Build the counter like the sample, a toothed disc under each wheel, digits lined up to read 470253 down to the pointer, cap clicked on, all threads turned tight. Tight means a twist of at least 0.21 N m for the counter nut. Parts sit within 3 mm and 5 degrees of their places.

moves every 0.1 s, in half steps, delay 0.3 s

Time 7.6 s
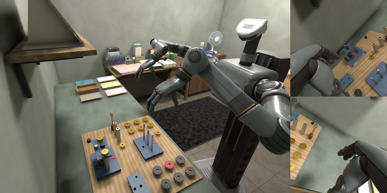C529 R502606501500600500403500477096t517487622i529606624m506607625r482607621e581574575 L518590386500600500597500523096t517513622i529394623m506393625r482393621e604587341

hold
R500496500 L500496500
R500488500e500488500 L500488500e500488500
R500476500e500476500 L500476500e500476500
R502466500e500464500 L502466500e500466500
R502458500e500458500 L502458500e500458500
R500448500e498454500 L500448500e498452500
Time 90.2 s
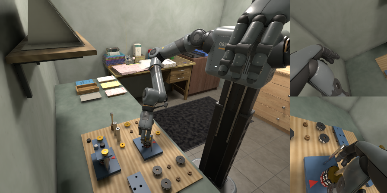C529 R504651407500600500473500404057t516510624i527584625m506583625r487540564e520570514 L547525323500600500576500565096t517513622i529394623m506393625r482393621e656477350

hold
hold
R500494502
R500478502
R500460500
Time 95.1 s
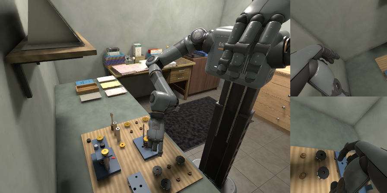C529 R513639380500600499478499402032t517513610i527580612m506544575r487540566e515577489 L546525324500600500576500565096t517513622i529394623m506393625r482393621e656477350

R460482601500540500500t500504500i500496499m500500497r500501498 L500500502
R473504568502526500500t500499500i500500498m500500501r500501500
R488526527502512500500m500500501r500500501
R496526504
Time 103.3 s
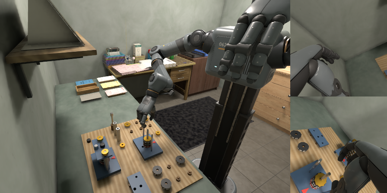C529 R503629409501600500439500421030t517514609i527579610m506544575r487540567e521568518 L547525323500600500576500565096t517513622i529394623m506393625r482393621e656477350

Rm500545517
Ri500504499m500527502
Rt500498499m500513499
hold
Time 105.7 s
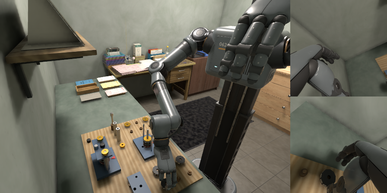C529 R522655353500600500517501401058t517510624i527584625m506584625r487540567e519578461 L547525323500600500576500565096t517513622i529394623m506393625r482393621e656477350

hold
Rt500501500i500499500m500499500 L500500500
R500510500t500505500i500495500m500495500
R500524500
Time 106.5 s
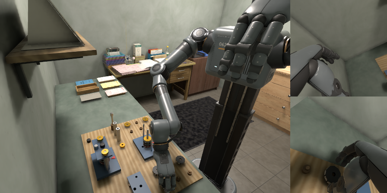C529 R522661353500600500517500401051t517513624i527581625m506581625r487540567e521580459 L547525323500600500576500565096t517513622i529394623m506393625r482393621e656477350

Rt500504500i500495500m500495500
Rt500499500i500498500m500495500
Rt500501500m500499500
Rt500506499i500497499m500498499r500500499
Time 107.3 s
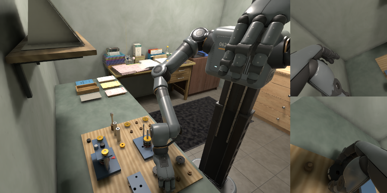C529 R522665353500600500517500401040t517517624i526574624m506573625r487540567e522582458 L547525323500600500576500565096t517513622i529394623m506393625r482393621e656477350

Ri499494499r500500497
R500496500t501510499r500500497
R502490500r500500497
R502476500t501511498
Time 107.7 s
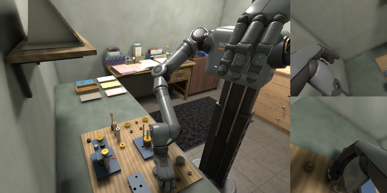C529 R522665353500600500517500401039t517518624i526574625m506573624r487540563e522582458 L547525323500600500576500565096t517513622i529394623m506393625r482393621e656477350

R500462500r500501497
R495442512500508500500i500494499m500494498
R490426531500520500500t501511498
R482426557500536498500t501513498i499493499r500501499
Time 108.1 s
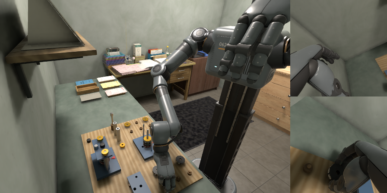C529 R522661353500600500517500401038t517518624i526574624m506573625r487540559e522581459 L547525323500600500576500565096t517513622i529394623m506393625r482393621e656477350

R472436582500552498500
R467444596500562500500r500501499e502510606
R464448600500566500500r500501499
R464450598500566498500
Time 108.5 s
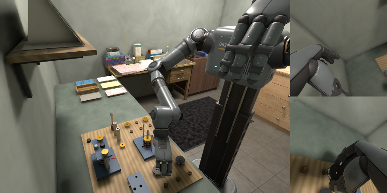C529 R520646361500600500497500400038t517518623i526573624m506573624r487542557e517580471 L547525323500600500576500565096t517513622i529394623m506393625r482393621e656477350

R464452598500566498500
R464450598502566500500
R464452598502566500500e513490561
R469470592502560498500
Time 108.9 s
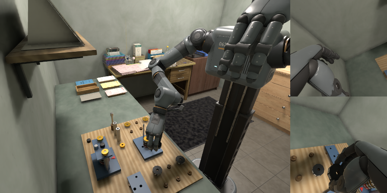C529 R512634383500600499450499413038t517518623i526573625m506573624r486543556e519582493 L547525323500600500576500565096t517513622i529394623m506393625r482393621e656477350

R472494580502552498500
R480516553502536500500
R492532521
R500530502
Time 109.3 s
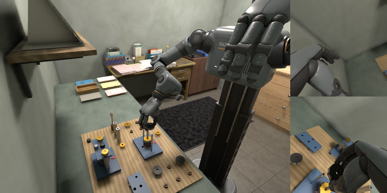C529 R505626403500600499417499445038t517518623i526573625m506573624r486543556e523580507 L547525323500600500576500565096t517513622i529394623m506393625r482393621e656477350

R500514498
R500504500
hold
hold
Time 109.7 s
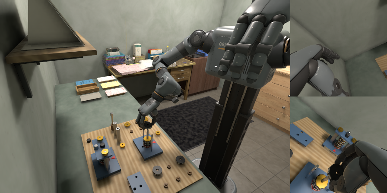C529 R503631407500600500411500454038t517518623i526573625m506573624r486543556e526582510 L547525323500600500576500565096t517513622i529394623m506393625r482393621e656477350

hold
R500510498500502500500
R500522498
R500522498
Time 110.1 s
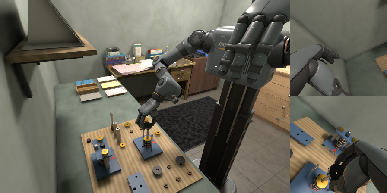C529 R503631408500600500411500454038t517518623i526573625m506573624r486543556e526582510 L547525323500600500576500565096t517513622i529394623m506393625r482393621e656477350

R500516500
R500514502
R502514502
R502520500
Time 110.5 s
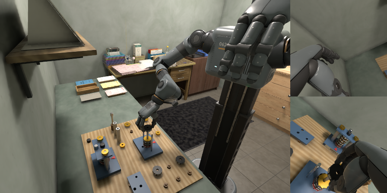C529 R503635407500600500411500455038t517518623i526573625m506573624r486543556e527584510 L547525323500600500576500565096t517513622i529394623m506393625r482393621e656477350

R500528500e500504496
R500538500
R500546500
R500544500
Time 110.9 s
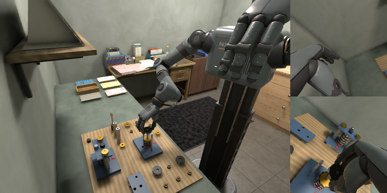C529 R504639407500600500411500455038t517518623i526573625m506573624r486543556e528585510 L547525323500600500576500565096t517513622i529394623m506393625r482393621e656477350

R500532500
R500522500
R500514500
R500506500
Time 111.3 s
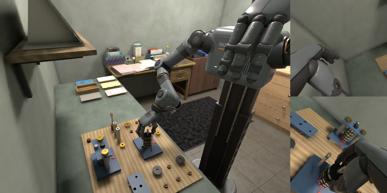C529 R503648407500600500411500455038t517518623i526573625m506573624r486543556e529587509 L547525323500600500576500565096t517513622i529394623m506393625r482393621e656477350

hold
hold
Rt501507499i500496499m500497499
Rt500501500i500499500m500499500
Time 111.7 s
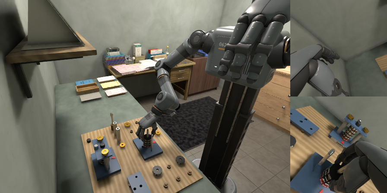C529 R503651407500600500411500455038t517518623i526573625m506573624r486543556e530588508 L547525323500600500576500565096t517513622i529394623m506393625r482393621e656477350

Rt500499500i500501500m500501500
Rt500498500i500502500m500502500
Rt500498500i500503500m500503500
Rt500498500i500503500m500503500
Rt500493500i501508500m500508500r500499504
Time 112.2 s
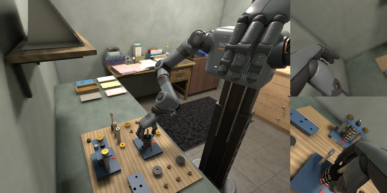C529 R503651407500600500411500455041t516517624i526574625m506574624r486543556e530588508 L547525323500600500576500565096t517513622i529394623m506393625r482393621e656477350

Rt500494500r500497506
Rt500496500m500506500r500498507
Rr500499506
Rr500500505
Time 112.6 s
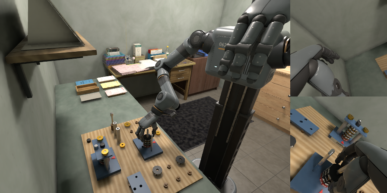C529 R503651407500600500411500455051t516512624i527580625m506579625r487542558e530588508 L547525323500600500576500565096t517513622i529394623m506393625r482393621e656477350

hold
hold
hold
R500498500
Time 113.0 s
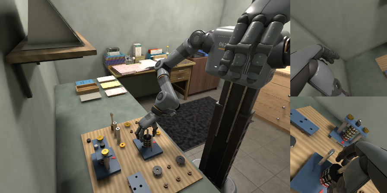C529 R503651407500600500411500455057t516510624i527583625m506583624r487540566e530588508 L547525323500600500576500565096t517513622i529394623m506393625r482393621e656477350

hold
R500488500
R500470500
R500448500e486482505
R502428500e480476504
R499418510e481470515
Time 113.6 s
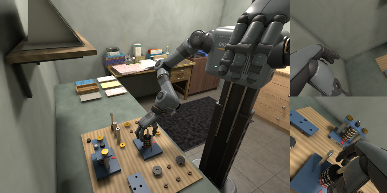C529 R503649407500600500411500455057t516510624i527583625m506583624r487540566e530588509 L547525323500600500576500565096t517513622i529394623m506393625r482393621e656477350

R500422528
R498448554500496500500
R495490586500492500500
R494520608502490498500 L500498504
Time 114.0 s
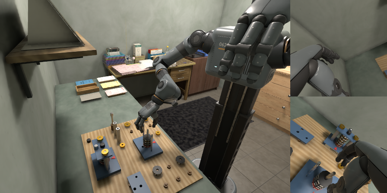C529 R503633409499600500411499455057t516510624i527584625m506583624r487540566e527583511 L547525323500600500576500565096t517513622i529394623m506393625r482393621e656477350

R495528614502490500500e531408595
R496530610500490500500e532398581
R496530608500490500500e531392565
R496532606500492500500e529398546 L502502496
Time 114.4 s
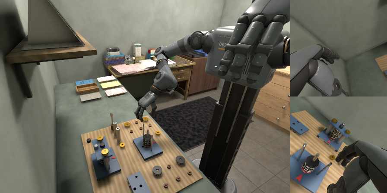C529 R502631428500600500413500450057t516510624i527584625m506583624r487540566e530570527 L547525323500600500576500565096t517513622i529394623m506393625r482393621e656477350

R496534606500492500500e527406534
R497540598500490498500e530440526
R497550586502492498500e536484525
R497560564502496500500e537530521
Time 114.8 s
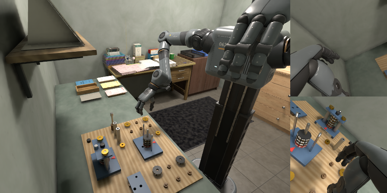C529 R501638452499600500417499444057t516510624i527584625m506583624r487540566e536548542 L547525323500600500576500565096t517513622i529394623m506393625r482393621e656477350

R497570536500498500500e531558514
R499566512
R500552500
R502532498
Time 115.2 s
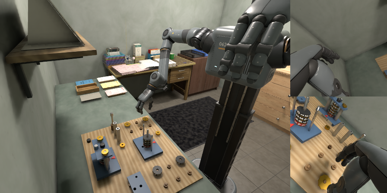C529 R501649468500600500420500440057t516510624i527584625m506583624r487540566e544543547 L547525323500600500576500565096t517513622i529394623m506393625r482393621e656477350

hold
R500502500
R500500500
hold
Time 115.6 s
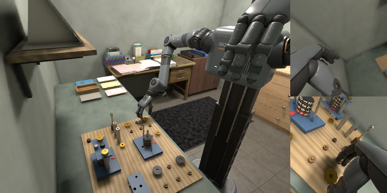C529 R501659469500600500420500439057t516510624i527584625m506583624r487540566e547554547 L547525323500600500576500565096t517513622i529394623m506393625r482393621e656477350

R502508500500498500500t500505500i499495500m500495500
R504522498
R504528498500498500500t500505500i500495500m500495500
R500526500t500504500i500495500m500495500
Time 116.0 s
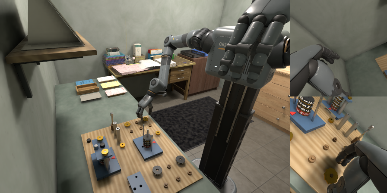C529 R501659469500600500420500439057t516510624i527583625m506583624r487540566e547555547 L547525323500600500576500565096t517513622i529394623m506393625r482393621e656477350

R500518500t500504500i500495500m500495500
R500510500t500504500i500495500m500495500
Rt500504500i500495500m500495500
Rt500504500i500495500m500495500
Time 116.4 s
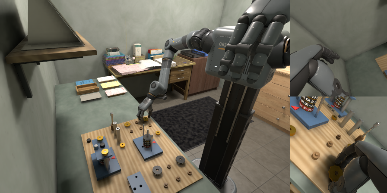C529 R501665469500600500421500438045t516516624i526577625m506577625r487540566e549560547 L547525323500600500576500565096t517513622i529394623m506393625r482393621e656477350

Rt500499500i500495500m500501500
Rt501503500i500499500m500499500
Rt501509499i500498500m500497499r500500498
Rt501513498i500496499m500494498r500500497
